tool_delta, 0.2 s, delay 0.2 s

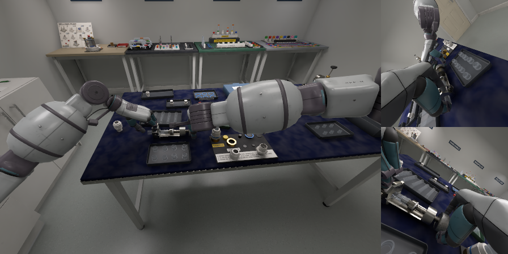R 14 471 539, 0 98 21, -3 -21 98, 29, tips 22 23 153, 22 90 155, 9 54 84. L -196 446 514, 11 95 27, -99 13 -3, 17, tips 21 -32 153, 23 -84 155, 9 -55 93. Base. Head -1 40. Camera 506, 0 64 77, 100 0 0

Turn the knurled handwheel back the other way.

R501498505466501500485t501520497i502481496m500501494 L504505521495502501497t500501500i502505500m500500500 B500500500 E499500
